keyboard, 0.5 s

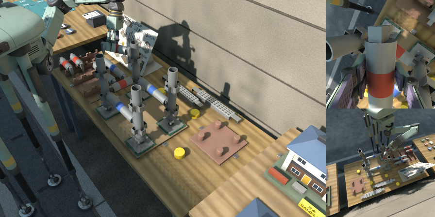R -241 725 1189, -13 92 -37, 29 39 87, 41. Base. Camera 1770, 0 69 72, 100 0 0

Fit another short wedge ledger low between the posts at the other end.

> d75 f23 s88 q20 x9
